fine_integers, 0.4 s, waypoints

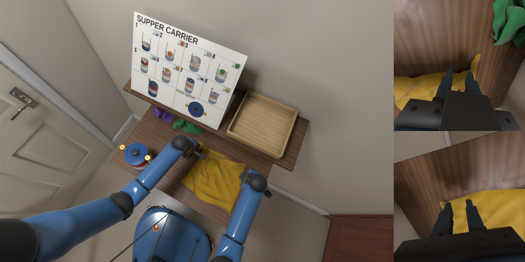R 559 -206 70, 25 5 -97, -97 2 -25, 29. L 563 87 71, 26 -16 -95, 93 -24 30, 29. Base. Camera 293 -51 1037, 36 17 -92, 47 -88 2
55878,-20559,7004,-20460,20819,-2156,2889,56349,8723,7097,22600,17294,1630,2906,0,0,0

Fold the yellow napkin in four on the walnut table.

50286,-21010,7564,-21294,21152,-1386,3289,51270,9001,7712,22800,18667,967,3206,3,57,3
